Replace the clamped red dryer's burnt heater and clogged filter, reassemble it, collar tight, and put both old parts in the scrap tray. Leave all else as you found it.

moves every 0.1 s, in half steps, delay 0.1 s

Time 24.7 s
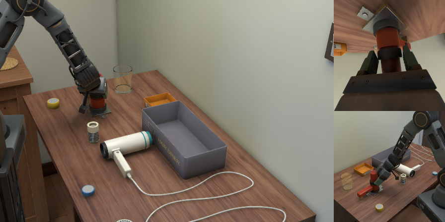C531 R438709631505574567400500507058e399600575

hold
hold
R501500504500500500495
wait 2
R501498504502486499500
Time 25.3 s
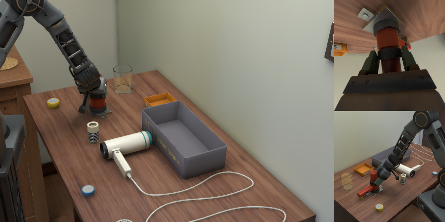C531 R438709631505575566400500508056e399600575

R502498506502466499500
R503498508502442499500
R503498508502424499500
R503498508503414501500
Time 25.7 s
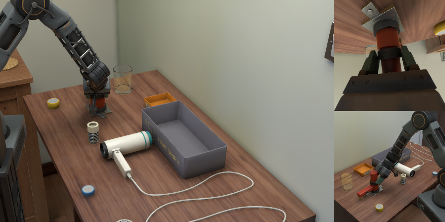C531 R439709631484575564403500476056e402602575

R503498508503412501500
R501498508504412499500
R499500509504410499500
R498502507503410501500
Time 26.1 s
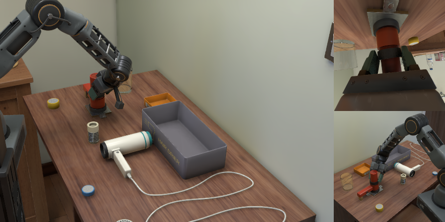C531 R440709632448575542438500422056e411612580

R498502507501412502500
R496502508501412502500
R496502506501412502500
R494502506500412500500
